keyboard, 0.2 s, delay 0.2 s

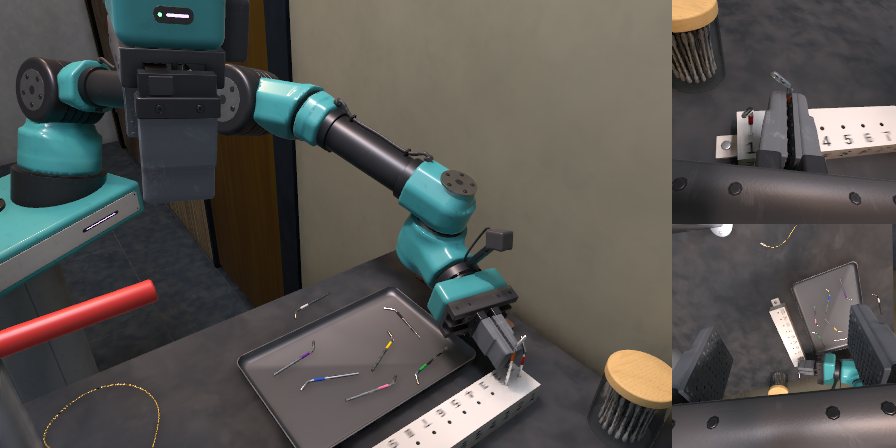R -110 130 303, -13 99 -5, -41 -1 91, 94. L 204 455 437, 36 26 -89, -93 0 -38, 2. Camera 530, 0 53 85, 100 0 0

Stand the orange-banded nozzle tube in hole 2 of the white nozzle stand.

L> f3 x2
